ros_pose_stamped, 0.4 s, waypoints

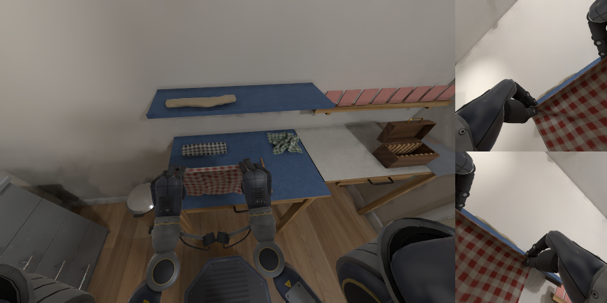R 382 -85 1058, 94 0 -34, 34 4 94, 0, tips 16 41 126, 25 50 126, 9 52 127, -10 43 56, -22 42 51. L 383 111 1057, 94 -1 -34, -34 3 -94, 0, tips 15 -42 125, 24 -51 126, 4 -49 126, -10 -43 56, -22 -42 51. Base. Head -6 49. Camera 108 -4 1443, 66 -7 -75, -10 -100 0
right_pose: {position: {x: 0.3818, y: -0.0846, z: 1.0580}, orientation: {x: 0.569, y: 0.590, z: 0.398, w: 0.412}}
right_gripper: {position: 0.0000}
right_thumb: {thumb_x: 0.0156, thumb_y: 0.0414, thumb_z: 0.1260}
right_index: {index_x: 0.0247, index_y: 0.0497, index_z: 0.1256}
right_middle: {middle_x: 0.0090, middle_y: 0.0521, middle_z: 0.1275}
right_ring: {ring_x: -0.0100, ring_y: 0.0428, ring_z: 0.0560}
right_little: {little_x: -0.0219, little_y: 0.0418, little_z: 0.0509}
left_pose: {position: {x: 0.3830, y: 0.1113, z: 1.0569}, orientation: {x: -0.568, y: 0.591, z: -0.403, w: 0.407}}
left_gripper: {position: 0.0000}
left_thumb: {thumb_x: 0.0148, thumb_y: -0.0419, thumb_z: 0.1249}
left_index: {index_x: 0.0238, index_y: -0.0511, index_z: 0.1259}
left_middle: {middle_x: 0.0040, middle_y: -0.0490, middle_z: 0.1258}
left_ring: {ring_x: -0.0101, ring_y: -0.0433, ring_z: 0.0557}
left_little: {little_x: -0.0220, little_y: -0.0420, little_z: 0.0508}
base: {forward: 0.0000, left: 0.0000, turn_left: 0.000}
head: {pan: -0.099, tilt: 0.850}

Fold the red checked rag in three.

right_pose: {position: {x: 0.3821, y: -0.0857, z: 1.0579}, orientation: {x: 0.569, y: 0.590, z: 0.399, w: 0.412}}
right_thumb: {thumb_x: 0.0167, thumb_y: 0.0641, thumb_z: 0.1180}
right_index: {index_x: 0.0213, index_y: 0.0400, index_z: 0.1218}
right_middle: {middle_x: 0.0054, middle_y: 0.0391, middle_z: 0.1205}
right_ring: {ring_x: -0.0101, ring_y: 0.0424, ring_z: 0.0561}
right_little: {little_x: -0.0215, little_y: 0.0417, little_z: 0.0510}
left_pose: {position: {x: 0.3832, y: 0.1107, z: 1.0569}, orientation: {x: -0.567, y: 0.591, z: -0.402, w: 0.408}}
left_thumb: {thumb_x: 0.0172, thumb_y: -0.0608, thumb_z: 0.1174}
left_index: {index_x: 0.0215, index_y: -0.0420, index_z: 0.1217}
left_middle: {middle_x: 0.0054, middle_y: -0.0406, middle_z: 0.1213}
left_ring: {ring_x: -0.0104, ring_y: -0.0429, ring_z: 0.0556}
left_little: {little_x: -0.0216, little_y: -0.0419, little_z: 0.0510}
base: {forward: -0.0003, left: 0.0527, turn_left: 0.000}
head: {pan: -0.101, tilt: 0.850}
